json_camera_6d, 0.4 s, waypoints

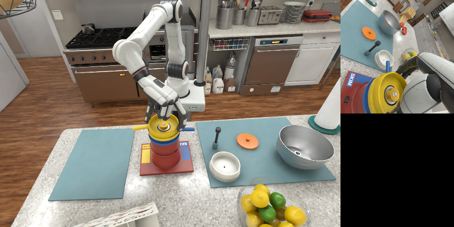R -26 34 745, -3 89 46, 94 18 -28, 120, tips 21 -5 178, 34 136 178, 9 137 178, -15 61 80, -31 60 72. Base. Camera 1653, -3 -77 -64
{"arm": {"position": [-0.026, 0.034, 0.745], "rotation": [0.337, -0.421, 0.842, 0.941, 0.183, -0.285], "gripper": 0.120, "thumb": [0.021, -0.005, 0.178], "index": [0.034, 0.136, 0.178], "middle": [0.009, 0.137, 0.178], "ring": [-0.015, 0.061, 0.080], "little": [-0.031, 0.060, 0.072]}, "base": [0.000, 0.000, 0.000]}

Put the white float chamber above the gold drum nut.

{"arm": {"position": [-0.005, 0.002, 0.711], "rotation": [0.337, -0.443, 0.831, 0.941, 0.185, -0.283], "gripper": 0.136, "thumb": [0.021, -0.015, 0.176], "index": [0.034, 0.145, 0.178], "middle": [0.009, 0.148, 0.178], "ring": [-0.015, 0.059, 0.086], "little": [-0.031, 0.056, 0.083]}, "base": [0.000, 0.000, 0.000]}
